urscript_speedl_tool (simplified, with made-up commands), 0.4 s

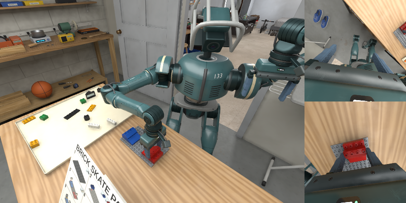R 3 580 408, 0 100 -1, -69 0 -73, 63. L 392 305 444, 0 100 0, -97 0 26, 110. Base. Camera 626, 0 60 80, 100 0 0

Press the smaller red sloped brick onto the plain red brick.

right: speedl(in_tool([0.000, 0.000, -0.012, -0.01, 0.02, 0.00]), a=5)
right: rq_move(86)
left: speedl(in_tool([0.000, 0.000, 0.000, 0.00, 0.00, 0.00]), a=5)
left: rq_move(0)
set_base([0.000, 0.000, 0.000])
